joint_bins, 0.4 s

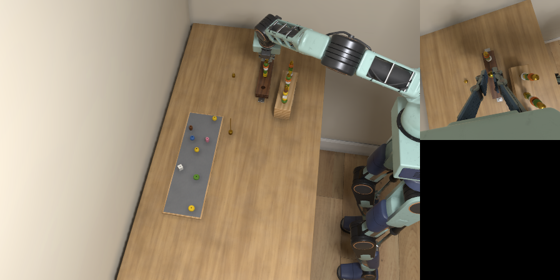R joints -18 56 -56 92 30 42 51, 546 -289 133, 1 -43 -90, -100 1 -1, 16. Torso joints 439. Base. Camera 483 1000 1468, 13 -55 -83, -98 -18 -3

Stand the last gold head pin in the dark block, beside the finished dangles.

124 108 133 134 121 128 106 30 128 128 128 128
